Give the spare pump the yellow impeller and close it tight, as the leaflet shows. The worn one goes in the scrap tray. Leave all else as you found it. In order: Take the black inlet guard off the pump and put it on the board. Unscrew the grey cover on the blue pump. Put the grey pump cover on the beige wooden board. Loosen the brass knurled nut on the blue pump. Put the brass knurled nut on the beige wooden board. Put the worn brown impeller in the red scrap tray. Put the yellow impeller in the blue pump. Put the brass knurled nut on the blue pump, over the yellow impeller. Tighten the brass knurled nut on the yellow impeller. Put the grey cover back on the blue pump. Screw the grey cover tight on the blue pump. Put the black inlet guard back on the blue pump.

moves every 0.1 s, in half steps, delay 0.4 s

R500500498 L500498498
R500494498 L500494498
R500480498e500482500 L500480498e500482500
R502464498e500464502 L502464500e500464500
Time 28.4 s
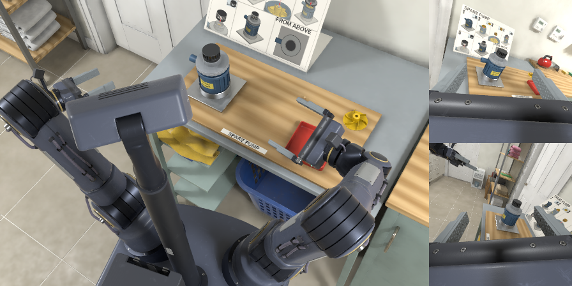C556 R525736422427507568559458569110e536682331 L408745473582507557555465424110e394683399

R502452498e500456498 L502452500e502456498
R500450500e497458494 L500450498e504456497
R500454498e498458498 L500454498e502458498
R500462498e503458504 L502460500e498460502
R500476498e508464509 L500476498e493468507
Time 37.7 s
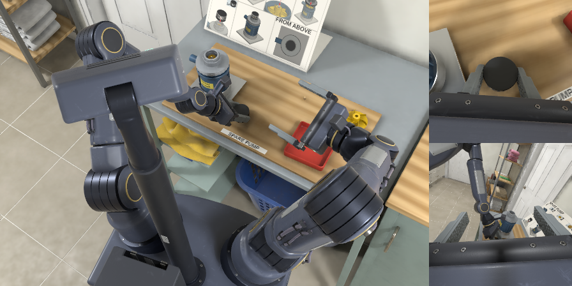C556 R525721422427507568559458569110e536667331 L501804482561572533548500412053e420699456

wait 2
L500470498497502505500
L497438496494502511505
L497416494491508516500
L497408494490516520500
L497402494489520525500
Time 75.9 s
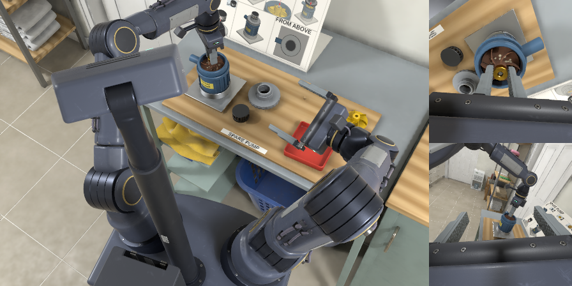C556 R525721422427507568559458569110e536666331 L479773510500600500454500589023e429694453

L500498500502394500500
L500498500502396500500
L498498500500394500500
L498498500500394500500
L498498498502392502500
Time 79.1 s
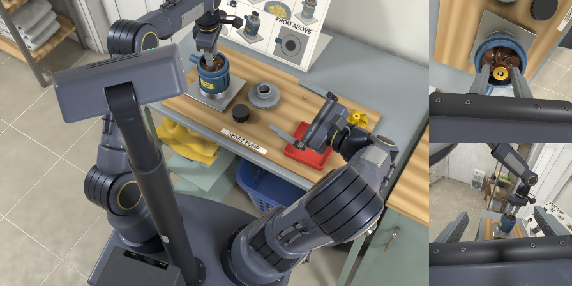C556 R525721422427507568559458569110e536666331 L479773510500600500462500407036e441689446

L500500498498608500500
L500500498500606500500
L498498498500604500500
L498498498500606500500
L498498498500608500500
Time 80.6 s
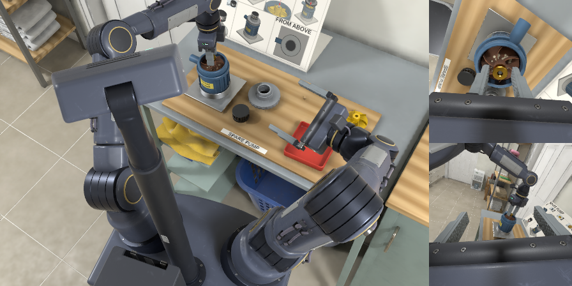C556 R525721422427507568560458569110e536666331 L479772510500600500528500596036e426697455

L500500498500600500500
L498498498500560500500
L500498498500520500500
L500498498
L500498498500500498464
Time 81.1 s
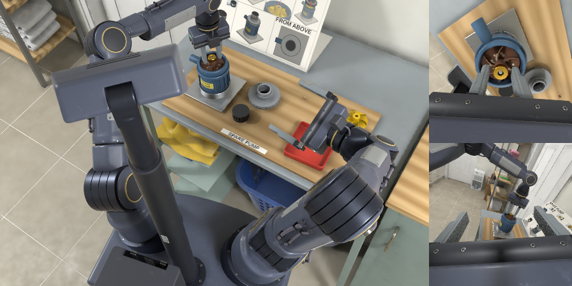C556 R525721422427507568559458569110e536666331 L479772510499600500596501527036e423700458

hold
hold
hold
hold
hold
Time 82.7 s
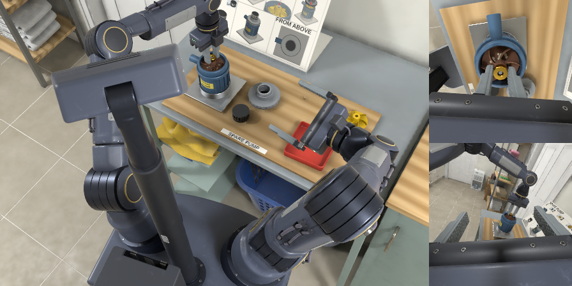C556 R525721422427507568559458569110e536666331 L479772510500600500566500575024e424699457

L498498498500394500500
L498498498500394502500e513494493
L498498498500396502500
L498498498500392500500
L498498498502394500500
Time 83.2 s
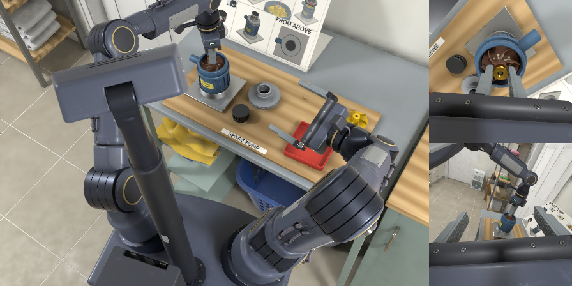C556 R525721422427507568559458569110e536666331 L479772510500600500471500596024e428695454

L498498498502394502500
L500498498500392502500
L500498498500396500500
L500498498500392502500
L498498498500394502500
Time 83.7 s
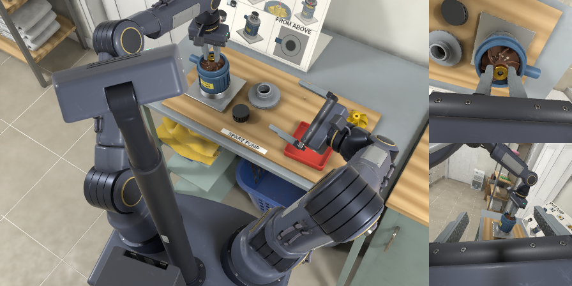C556 R525721422427507568559458569110e536666331 L479772510500600500403500525024e432692451

L498498498500392500500
L498498498500394502500
L500498498502394502500
L500498498502394502500e517498493
L500498498500392500500
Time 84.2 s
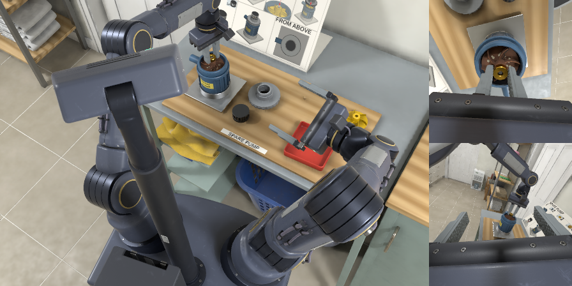C556 R525721422427507568559458569110e536666331 L479772510500600499427500432024e438690448

L500498498500392500500
L500498498500394500500
L500498498502392500500
L498498498502400502515
L498498498500438502512
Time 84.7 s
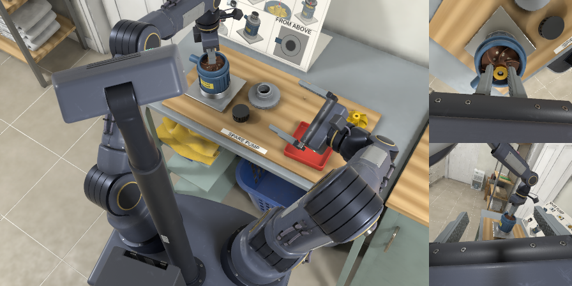C556 R525721422427507568559458569110e536667331 L479772510500600499520500402024e443689445

L498498498500480500500
hold
hold
hold
hold
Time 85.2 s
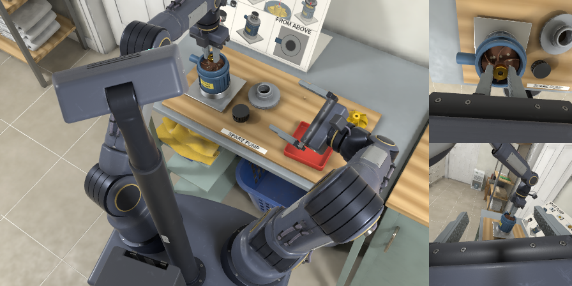C556 R525721422427507568560458569110e536667331 L479772510500600499583500445031e449688442

hold
L500498498500546500500
L500498498500590500500
L498498498500606500500
L498500498500604500500
L500500498500604500500
L498498498500606500500
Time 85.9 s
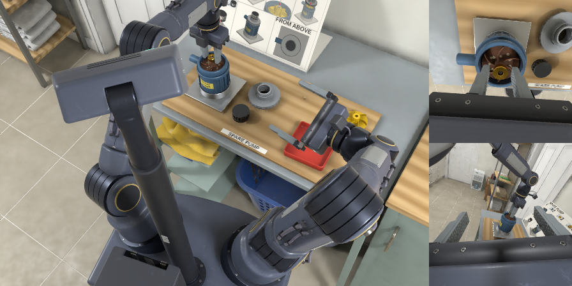C556 R525721422427507568560458569110e536667331 L479772510500600500576500434036e448688443

L498498498500606498500
L498498498498604498500
L498498498500606500500
L500498498500606500500
L500498498500606500500
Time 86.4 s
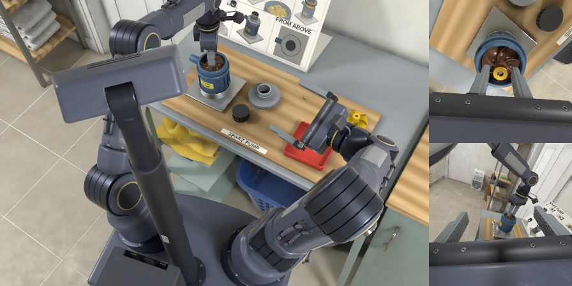C556 R525721422427507568559458569110e536667331 L479772510499600500484500401036e442689445

L500500498500604500500e476512515
L500500498500604500500
L498498498500606500500
L498498498500608500500
L498500498500604500500
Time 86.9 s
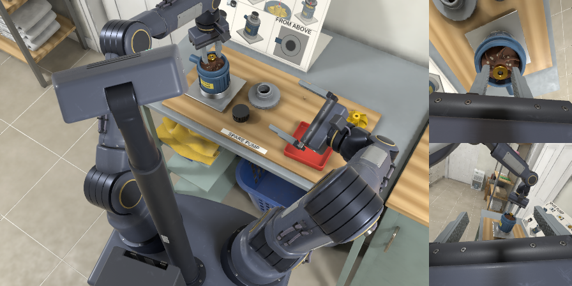C556 R525721422427507568559458569110e536667331 L479772510500600500408500461036e437690448

L500500498498604500500
L500498498498604500500
L500498498500606500500
L498498498500604500500
L500498498500606500500
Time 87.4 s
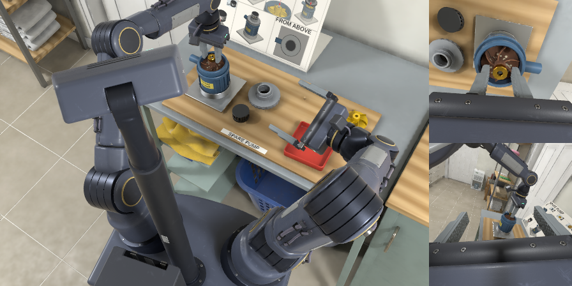C556 R525721422427507568559458569110e536667331 L479772510500600500418500557036e431693451

L500500498500606500500
L500500498500604500500
L498498498500604500500e482516514
L498498498500606500500
L498500498500606500500
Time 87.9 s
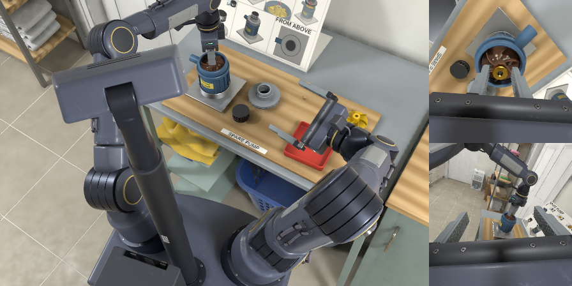C556 R525721422427507568559458569110e536667331 L479772510500600500505500600036e427696454

L500500498500604500500
L500498498500598500500
L500498498500562500500
hold
hold
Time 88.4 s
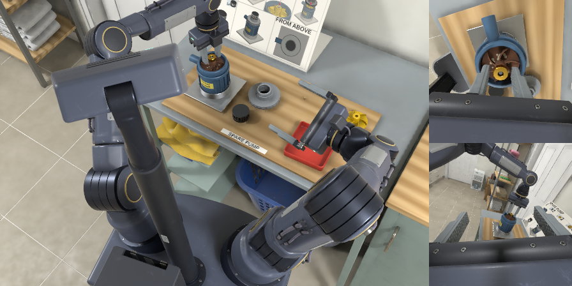C556 R525721422427507568559458569110e536666331 L479772510499600500587500550036e423699457

L500498498500500500464
hold
hold
hold
hold
hold
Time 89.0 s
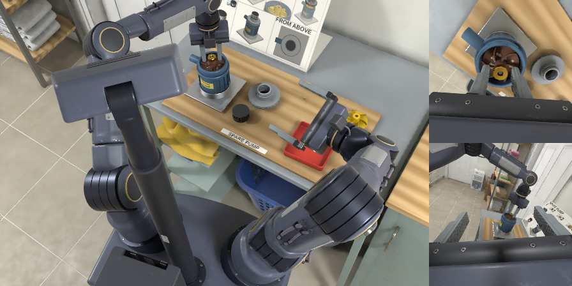C556 R525721422427507568559458569110e536666331 L479772510499600500600501504036e422701458

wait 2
L500498498500456498500
L500498498500410498500
L500498498502398500500
L500498498502396500500e509492494
L500498498500396500500
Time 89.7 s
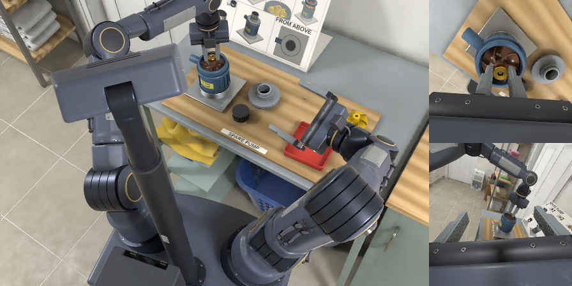C556 R525721422427507568559458569110e536666331 L479772510499600500600501504024e422701458

L500498498500394500500
L500498498502396500500
L500498498502396500500
L500498498502396500500
L500498498502396500500
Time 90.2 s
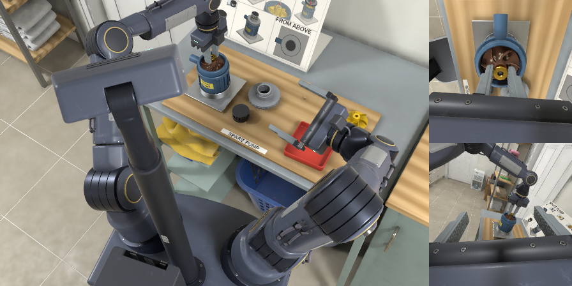C556 R525721422427507568560458569110e536667331 L479772510499600500556500583024e425698456

L500498498502394500500
L500498498500396500500
L500498498500396500500
L500498498502396500500
L500498498502398500500e513494493
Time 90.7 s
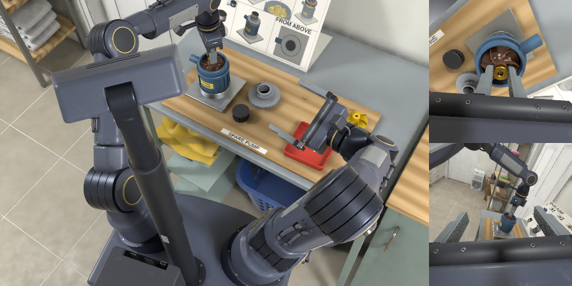C556 R525721422427507568559458569110e536667331 L479772510500600500460500592024e429694453

L498498498500394500500
L498498498500396500500
L498498498500396500500
L498498498500394500500
L498498498500396500500
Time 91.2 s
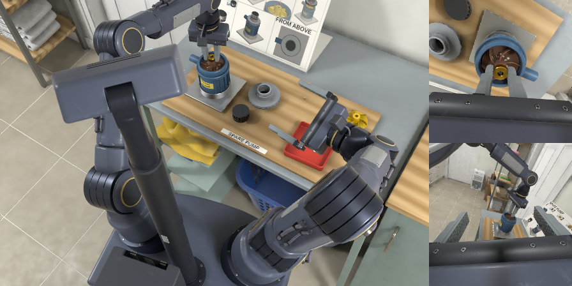C556 R525721422427507568560458569110e536667331 L479772510500600500401500516024e433691450

L498498498502394500500
L498498498502394502500
L498496498500394500500
L498496498500394500500
L498494498500396500500
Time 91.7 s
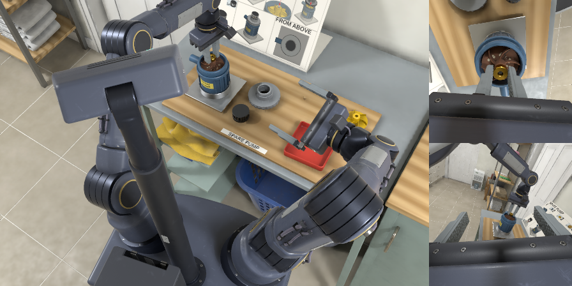C556 R525721422427507568560458569110e536667331 L479772510500600500433500426024e439689447

L498494498502396500500e519496492
L498492498502396502500
L498492498500404502500
L500496498500442500500
L500498498500480500500
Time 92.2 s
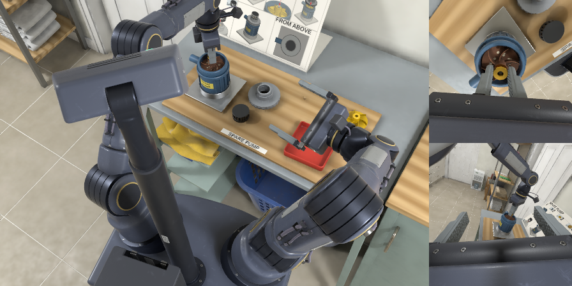C556 R525721422427507568560458569110e536667331 L479772510500600500526500403024e445688444

hold
hold
L508480488500508500500
L520464478500516498500
L541470457500520498500
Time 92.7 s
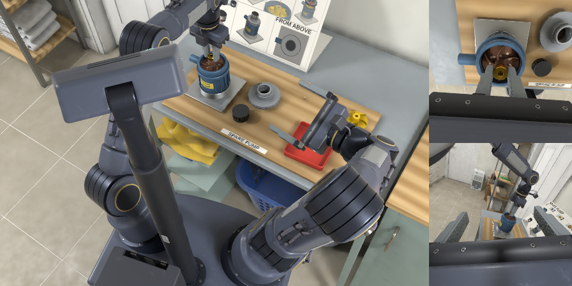C556 R525721422427507568560458569110e536666331 L479771510500600500581501441024e449688442

L560490441500518500500
L571498433500518500500
L572498429500520500500
L572498429500520500500
L572502429500520500500e536494466
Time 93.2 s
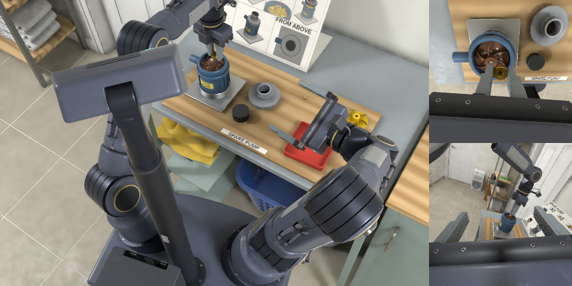C556 R525721422427507568559458569110e536666331 L484766505500600500575500433024e449685438

L572512431500522500500e541500468
L567524436500524498500
R498498498 L556546444498528498500
L545566457500530500500
L529584470500530500500
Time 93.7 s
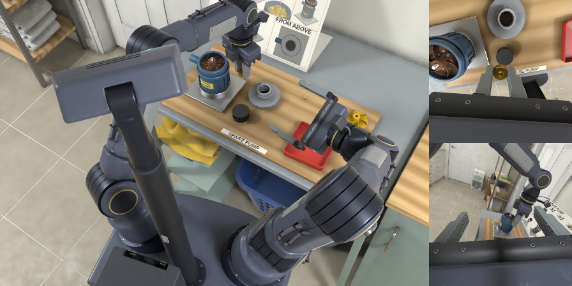C556 R525721422427507568559458569110e536666331 L504766486500600500561500421024e457681429

L515592483500530498500
L503590493500526498500
L497584496502522498500
L498566498502518498500
L498548498500514500500
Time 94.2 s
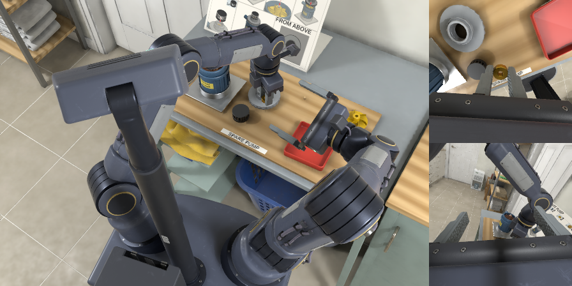C556 R525721422427507568560458569110e536667331 L518781472499600500538500407024e467686427

L498524500
hold
L498498498
hold
hold
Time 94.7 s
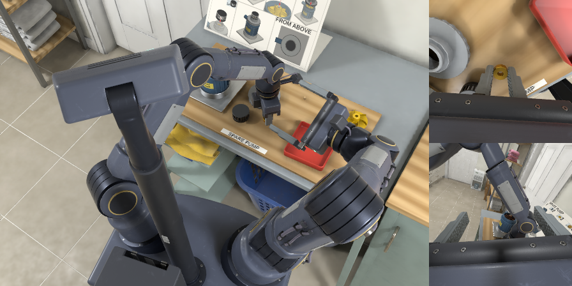C556 R525721422427507568560458569110e536667331 L519802471500600500518500402024e472694432

hold
hold
L496498501
hold
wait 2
L498506498
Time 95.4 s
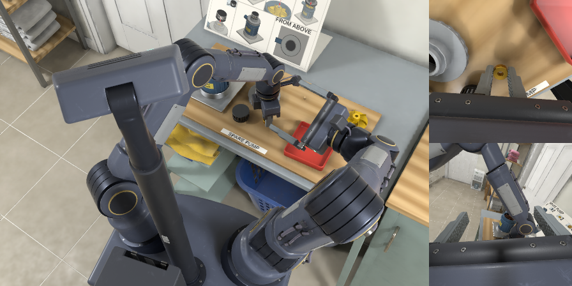C556 R525721422427507568560458569110e536667331 L519803471500600500518500402024e472695432

L498514498
L498516498
L498512498
L498508500502500500500
L498504500502500500518
hold
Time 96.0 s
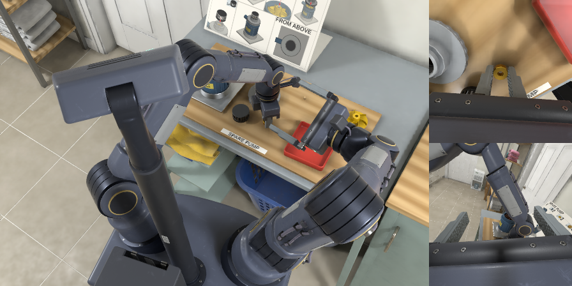C556 R525721422427507568560458569110e536667331 L519805471500600500518500402024e473696433

L498498498
hold
hold
hold
hold
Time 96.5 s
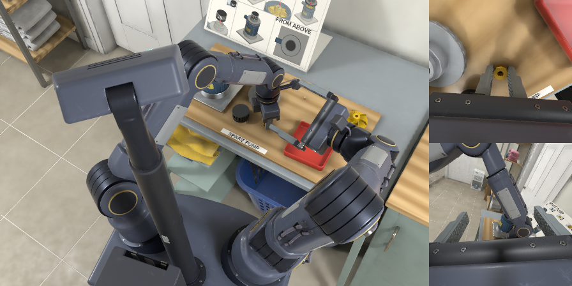C556 R525721422427507568560458569110e536667331 L519807472500600500518500402028e474697433

hold
L498468498499500496500
L500436500500496492500
L502412500505492483500
L504400499505488475500e435436480
L501394504507486472500e425438480
L496396509509486472500
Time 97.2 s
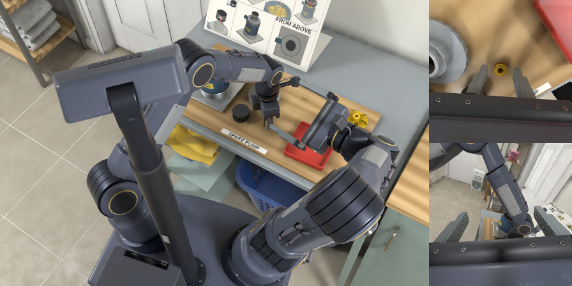C556 R525721422427507568560458569110e536667331 L519803472502600500518500402042e472695433

L483408520510486469500
L466426535510486469500
L447448551511486471500
L433466562511486473500
L427484565510488476500
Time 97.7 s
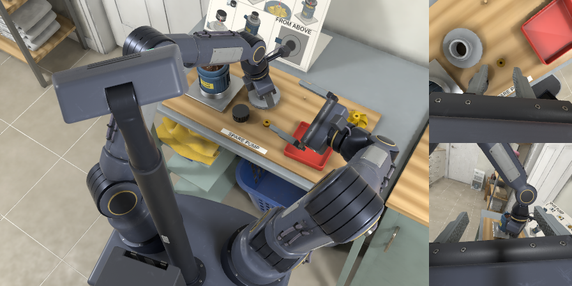C556 R525721422427507568559458569110e536667331 L519775473526596508530500405042e455679427

L424496568510490478500
L422500568510490480500
L422500568510490480500
L425500564510490480500
L432500558511490482500
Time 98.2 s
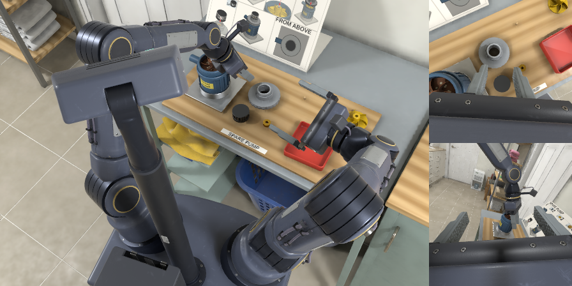C556 R525721422427507568559458569110e536667331 L503765490548585522542500409042e432673428

L446498547509492486500
L461498532506494491500
L482498514503498495500
L494498503
hold
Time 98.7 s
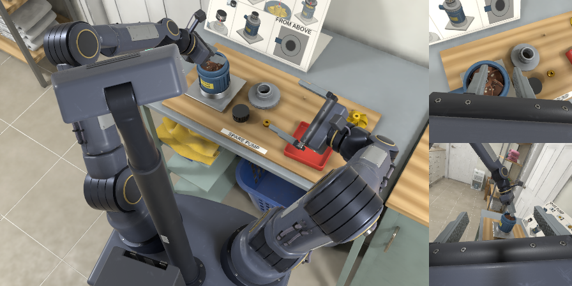C556 R525721422427507568559458569110e536667331 L484766508559573534550500414042e413678435

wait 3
L501500496
hold
L502500498
hold
hold
